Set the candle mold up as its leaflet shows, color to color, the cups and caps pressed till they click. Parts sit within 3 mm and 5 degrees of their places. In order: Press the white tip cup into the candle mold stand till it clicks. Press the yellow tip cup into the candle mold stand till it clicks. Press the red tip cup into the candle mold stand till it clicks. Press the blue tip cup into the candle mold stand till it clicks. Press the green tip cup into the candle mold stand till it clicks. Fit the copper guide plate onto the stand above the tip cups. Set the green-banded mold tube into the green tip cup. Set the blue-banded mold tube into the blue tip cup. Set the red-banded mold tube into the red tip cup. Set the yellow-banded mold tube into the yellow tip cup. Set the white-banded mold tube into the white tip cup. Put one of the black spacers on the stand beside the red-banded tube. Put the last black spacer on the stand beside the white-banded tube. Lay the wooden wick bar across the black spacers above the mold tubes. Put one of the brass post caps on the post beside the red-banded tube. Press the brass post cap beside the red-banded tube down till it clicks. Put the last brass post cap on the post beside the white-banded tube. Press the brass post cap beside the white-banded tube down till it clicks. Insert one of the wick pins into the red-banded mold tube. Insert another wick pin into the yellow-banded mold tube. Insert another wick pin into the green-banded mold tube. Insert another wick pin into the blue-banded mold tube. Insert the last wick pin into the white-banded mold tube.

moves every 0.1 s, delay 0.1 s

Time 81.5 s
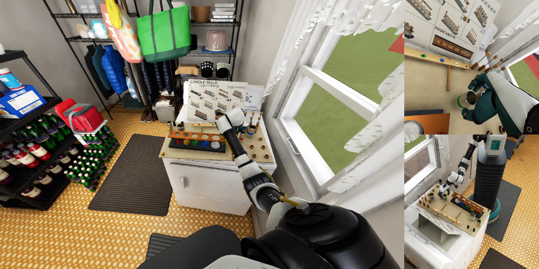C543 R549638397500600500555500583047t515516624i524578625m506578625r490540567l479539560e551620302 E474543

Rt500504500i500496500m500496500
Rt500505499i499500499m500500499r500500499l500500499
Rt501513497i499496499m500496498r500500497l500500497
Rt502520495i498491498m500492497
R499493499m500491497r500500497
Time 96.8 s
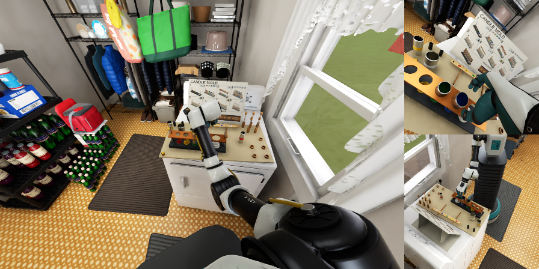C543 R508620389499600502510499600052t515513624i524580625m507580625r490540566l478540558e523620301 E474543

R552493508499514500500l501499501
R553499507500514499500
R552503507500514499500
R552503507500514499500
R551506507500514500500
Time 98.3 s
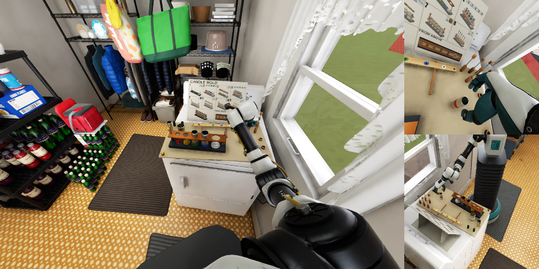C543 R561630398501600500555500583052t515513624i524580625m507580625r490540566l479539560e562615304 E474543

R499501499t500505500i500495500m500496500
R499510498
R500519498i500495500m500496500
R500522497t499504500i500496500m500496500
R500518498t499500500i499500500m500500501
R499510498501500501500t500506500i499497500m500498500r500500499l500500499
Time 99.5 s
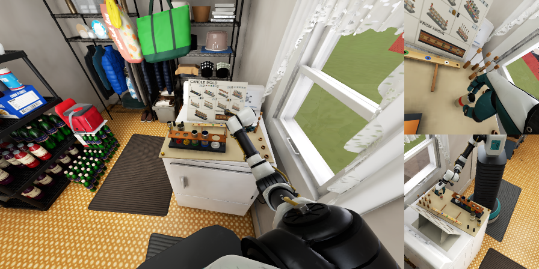C543 R561638397500600500555500583036t515522624i524572625m506573625r490540566l479539560e562617301 E474543

Rt500505500i500495500m500495500
Rt501505499i499499499m500499499l500500499
Rt501513496i499495498m500496497r500500497l501500497
Rt502520494i498491497m500491496
R498493498500499500500t502518494r500500497
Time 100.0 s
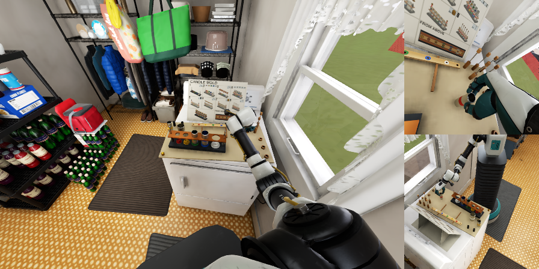C543 R561638397500600500555500583020t515529624i524565625m506565625r490540565l479539559e562617301 E474543

R496481495500498500500t502518494i498489497m499490497r500500497l501500497
R490472485500494500500
R480473470500488500500r500500497
R472477460500484500500r500501497l500500498
R469481457500482500500
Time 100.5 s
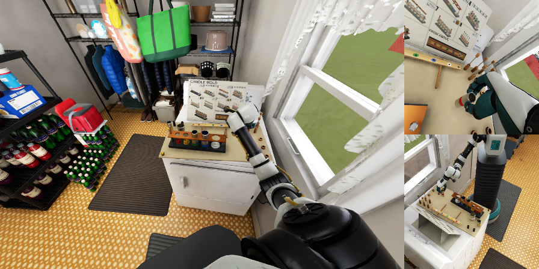C544 R556629391500600500547500588018t515531624i523564625m505564625r490540560l479539555e566617299 E474543

R467483460499481500500t501518494r500501498l500500498
R467485465499480500500
R466485471499480500500r500501498l500501498
R466485478499480500500
R466484485499480500500
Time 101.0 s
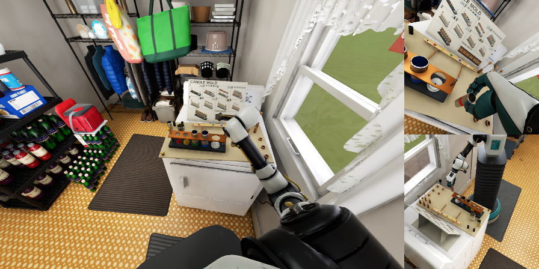C543 R541620373500600500516499599018t515531624i523564625m505564625r490541557l479540552e570620293 E474543

R467485493500480500500r499501499l500501499
R468487498500481501500
R471490500500482501500
R476496501500486500500
R484504500500491500500
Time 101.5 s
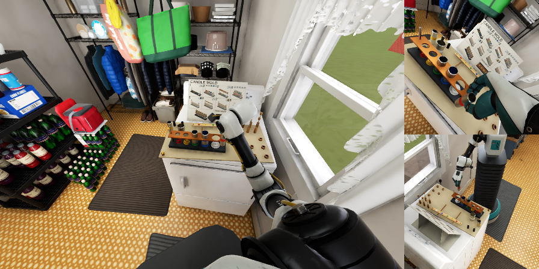C543 R525612369500600500482500598018t515531624i523564625m505564625r490542556l478541551e558622297 E474543

R491507499500495500500
R496505499
hold
hold
hold
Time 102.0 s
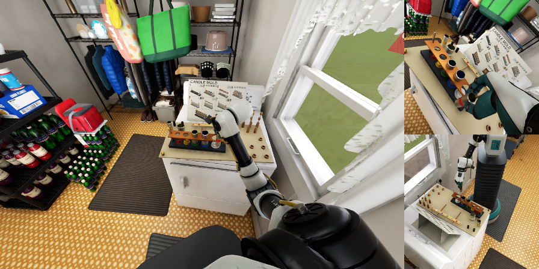C543 R521614369500600500473500596018t515531624i523564625m505564625r490542556l478541551e553623297 E474543

hold
hold
R499501499t500518494i499490497r500501500l500501500
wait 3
B501502499
B504506496
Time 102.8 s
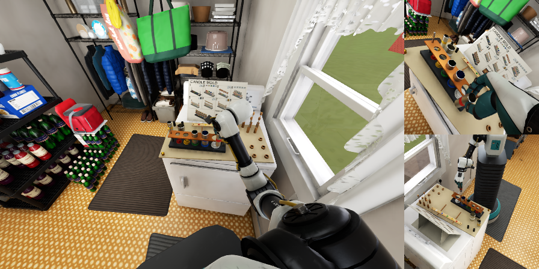C543 R521614369500600500473500596018t514531624i524564625m505564625r490543556l478542551e553623297 E474543

B507513491
B511521487
B515529483
B520535479
B523541474
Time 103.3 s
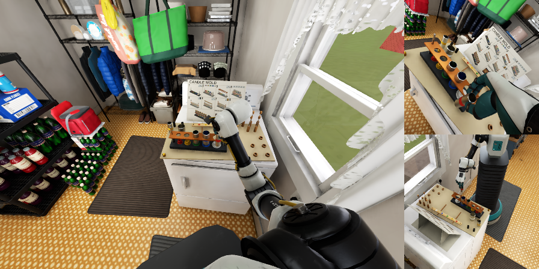C543 R520614369500600500473500596018t514531624i524564625m505564625r490543556l478542551e550624296 E474543

B526546471
B529551468
B531555466
B533558464
B535561462
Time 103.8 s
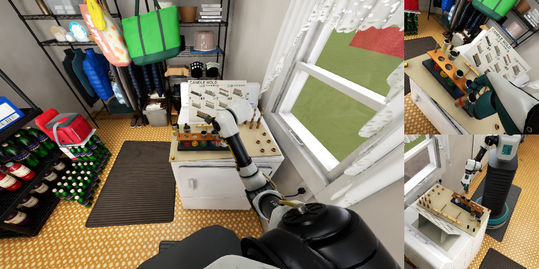C543 R520614369500600500473500596018t514531624i524564625m505564625r490543556l478542551e552623297 E474543

B536563460
B536563460
B537563460
B536562461
Rt503518494m500490495 B535561462
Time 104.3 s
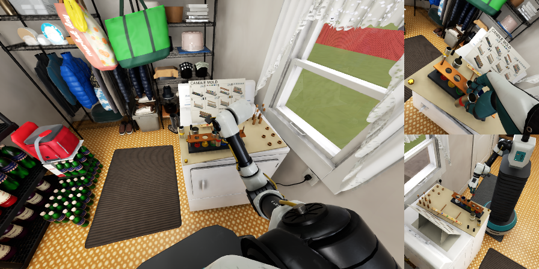C543 R522614370500600500473500596018t514531624i524564625m505564625r490543556l478542551e557623297 E474543

B534559463
B531554465
R520501501 B527548469
R515501502 B524544472
R510501503 B522539476
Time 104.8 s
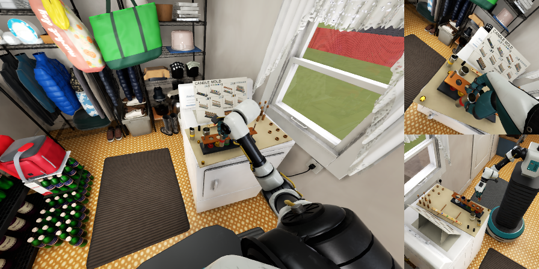C544 R528613368500600499473501596018t515531624i524564625m505564624r490543556l478542551e576619295 E474543

R510502503 B519535479
R510502502501501500500 B515528483
B511520488
R506504511 B506512493
B503505497
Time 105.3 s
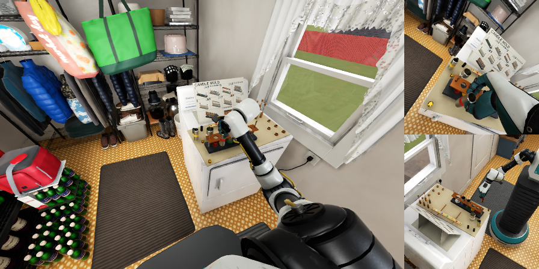C542 R528611374500600501473499596018t515531624i524564625m505564624r490543556l478542551e572618306 E474543

R496509516499499499500
hold
R499501500
R499499497
Rt501518494i498490497m501491497
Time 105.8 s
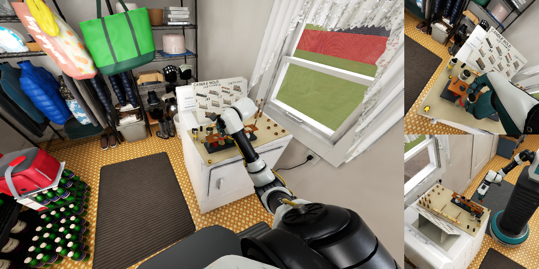C543 R526613376500600500473500596018t515531624i524564625m505564624r490543556l478542551e565619304 E474543

R500503502
hold
R501503504
hold
hold
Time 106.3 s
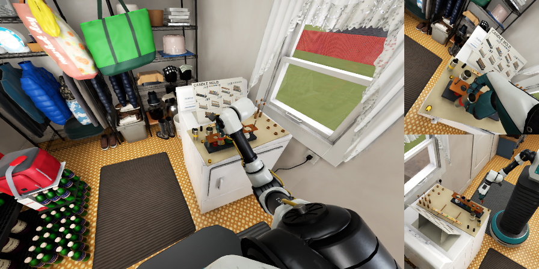C542 R525613376500600500473500596018t514531624i524564625m507564625r490543556l478542551e564620306 E474543

R499502513500500500500
R496503525
R493503533500500501500
R492503534
R493502528500500500500
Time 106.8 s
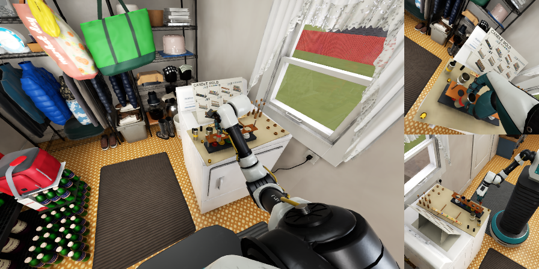C542 R523613384500600500474500596018t514531624i524564625m507564625r490543556l478542551e557618310 E474543

R495502520
R498502510500500500500
hold
hold
R501502503
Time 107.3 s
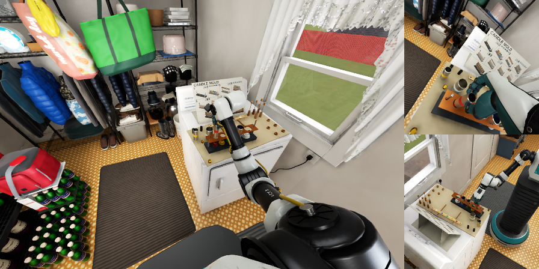C542 R521613391499600500474500597018t514531624i524564625m507564625r490543556l478542551e552616314 E474543

hold
hold
hold
R501503504
R501504506
R501504506
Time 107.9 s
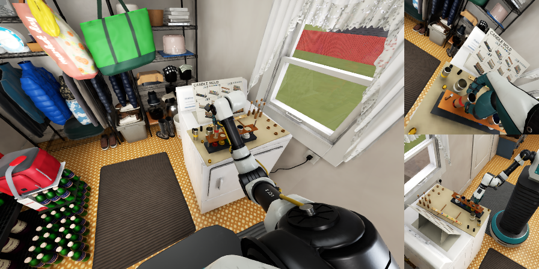C542 R522613392499600500474500597018t514531624i524564625m507564625r490543556l478542551e552616314 E474543

hold
Rt503518494m499490496
hold
hold
R500508500501500500500
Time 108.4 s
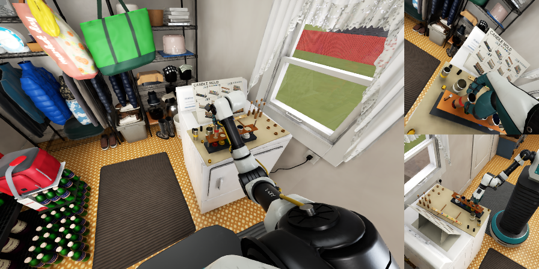C542 R522613392499600500474500597018t515530624i524564625m506564625r490543556l478542551e552615314 E474543

R499514498502499499500
R499521499
R499524502
R500528503500500500500
R500528503
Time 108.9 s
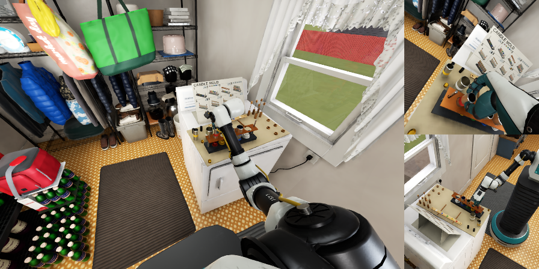C542 R521622392500600502474498596018t515530624i524564625m506564625r490543556l478542551e552620309 E474543

R500526502
R500519502
R500511502
R500506503
hold
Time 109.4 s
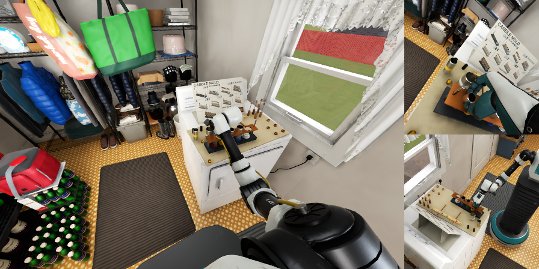C542 R521630391499600502474498597018t515530624i524564625m506564625r490543556l478542551e553622306 E474543

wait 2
Rt501509497i499495498m500495498
R500503502t500501500i500499500m500499500
Rt500498500i500502500m500502500
Rt500496500i500504500m500505500
Rt500490500i500511500m500511500r500499502l500499501
Rt500490500i500511500m500510500r500497503l501497503
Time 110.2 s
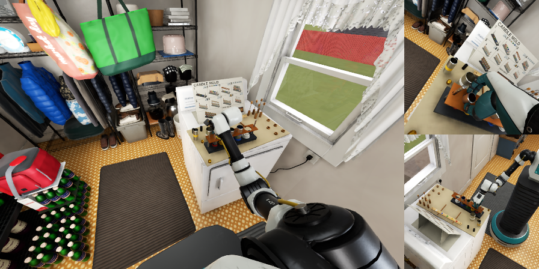C542 R521630391500600502474498597025t515527624i524567625m506567625r490543556l478542551e553622306 E474543

R500502503i500507500m500506500r500498506l501499504
Rt500497500r500499504l501499506
Rr500500503
Rr500500502l501499504
Rr500500502
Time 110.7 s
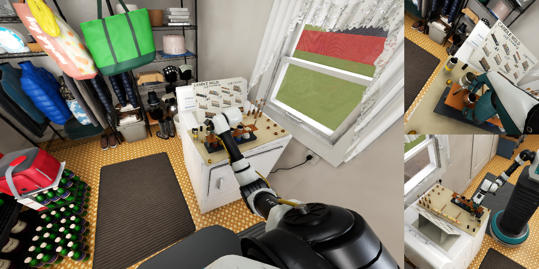C542 R521630391499600502474498597043t515518624i524576625m506575625r490540562l479539558e553622306 E474543

R500502503r500500502
R500494502r500500502l500500501
R500482502r500500502
R495469506
R487461511r500500501
R475470518
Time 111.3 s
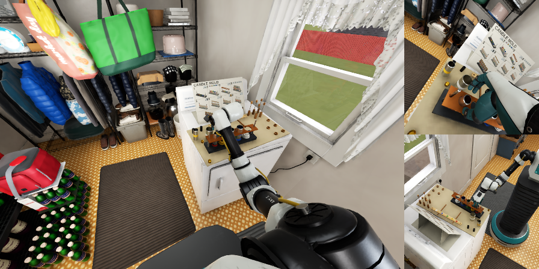C542 R521622392499600502474498597043t515518624i524576625m506575625r490540565l479539560e551620309 E474543

R463489524499500499500
R455509528498500499500
R454520529
R459526528
R464529525500499500500
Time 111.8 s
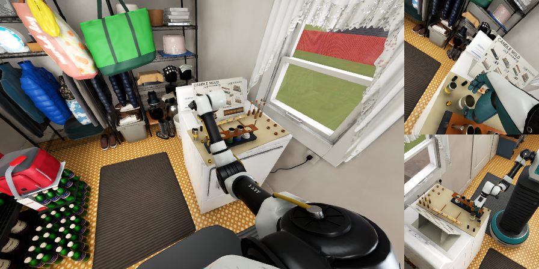C542 R503617402500600500474500597043t515518624i524576625m506575625r490540566l479539560e529611318 E474543

R474528518
R486525511
R495519506
hold
R500505503
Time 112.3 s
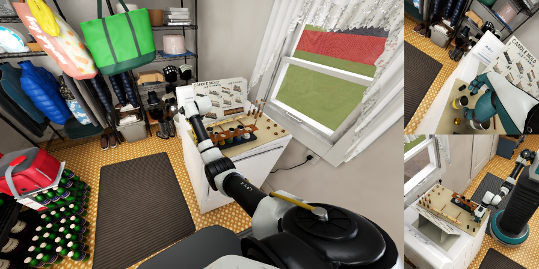C542 R492629409500600500474500596043t515518624i524576625m506575625r490540566l479539560e521607318 E474543

hold
hold
R499513503
R499523502
R500526502
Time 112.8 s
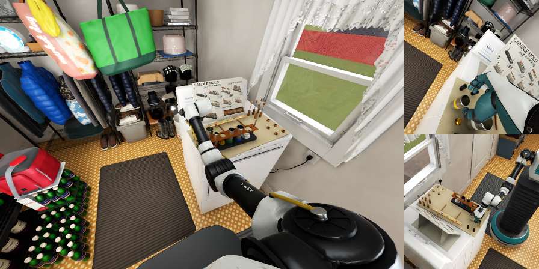C542 R492632409500600500474500597043t515518624i524576625m506575625r490540566l479539560e521608318 E474543

R500520503
R499513503500500499500
hold
R499502503
hold
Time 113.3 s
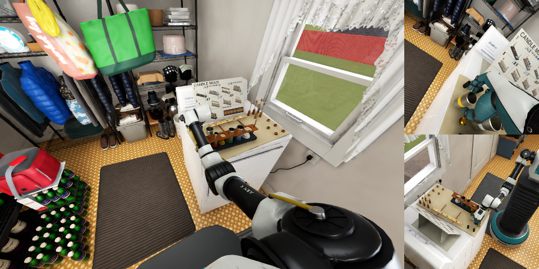C542 R492638409501600500474500597043t515518624i524576625m506575625r490540566l479539560e521610316 E474543

hold
Rt500511500i500488500m500488500
hold
Rt500511500i500490500m500493500
Rt501504499i500499499m500499499
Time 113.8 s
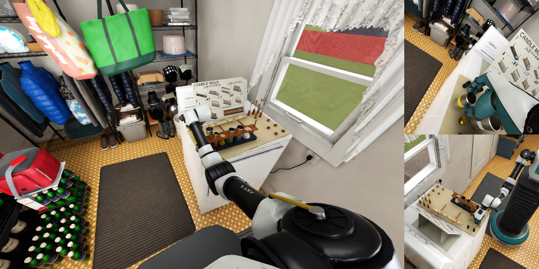C542 R492638409501600500474500597026t514525624i524567626m507566626r490540566l479539560e521610316 E474543

Rt502512497i499497498m500497498r500500498l500500498
Rt502519494i498492497m499492496r500500497l501500497
R499496503i498490497m499491496
R499483503t502519494i499488497m499490496r500500497l501501497
R501467502t502518495r500500497
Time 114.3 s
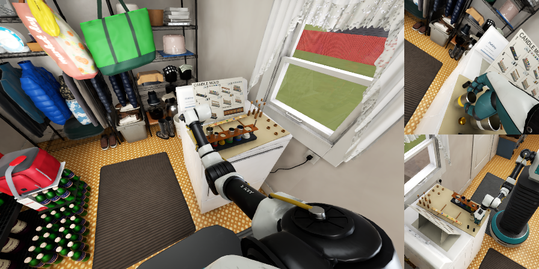C542 R492634409501600500474500597024t515528624i524567625m506566624r490540563l479539556e521609317 E474543

R504457501m500491497l500500498
R510452500i498489497r500500497l500500498
R516452498
R525458496r500501497l500501498
R533466493
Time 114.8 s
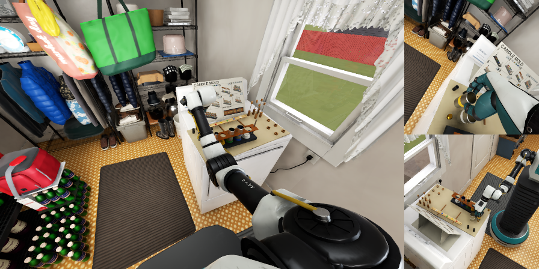C542 R497613407500600500474500597024t515527624i524567625m506566624r490540559l479540554e522605321 E474543

R542476490
R547487488t501519494r500501499l500501498
R550497487
R549504488
R545512489r499501499
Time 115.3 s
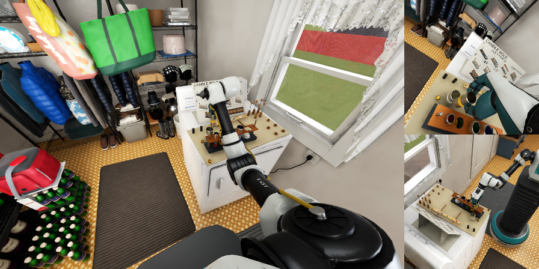C542 R522603399501600500474500597024t514528624i524567625m506566624r490542557l478542551e547608322 E474543

R536522492
R523526496
R510524500
R502517502
hold
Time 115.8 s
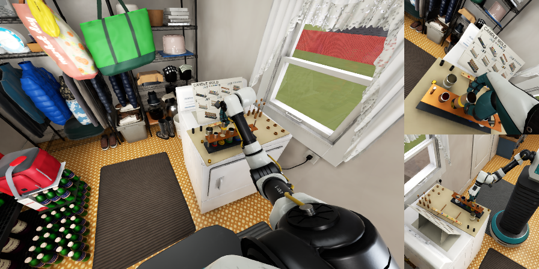C542 R532612396501600500474500597024t514528624i524567625m506566624r490542556l478542551e561611316 E474543

hold
hold
R501502503
R501504503
R501509503499499501500
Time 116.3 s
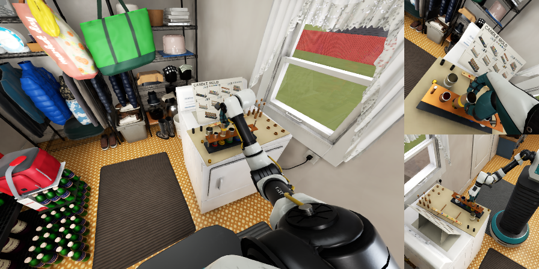C542 R532613396501600500474500597024t514528624i524567625m506566624r490542556l478542551e562612315 E474543

R501514503498499502500
R501521503
R501525503500500501500
R500528502
R500527503m500492498r500501500
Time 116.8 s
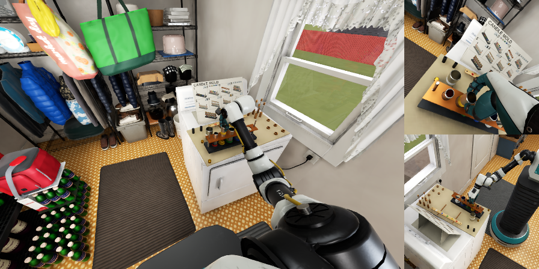C542 R533622396498600499474501596024t514528624i524567625m506566624r490542556l478542551e564614312 E474543

R500525503
R499520503
R500512503
hold
hold
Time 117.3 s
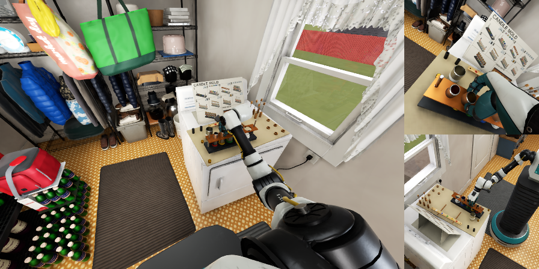C542 R532630396498600499474500596024t514528624i524567625m506566625r490543556l478542551e564617309 E474543

hold
R500504503t501510498i499495499m500496499
R500503503t500499500i500499500m500499500
Rt500498500i500502500m500502500
R501500503t500496500i500504500m500504500
R500490503t500491500i500511500m500512500r500499502l500499501
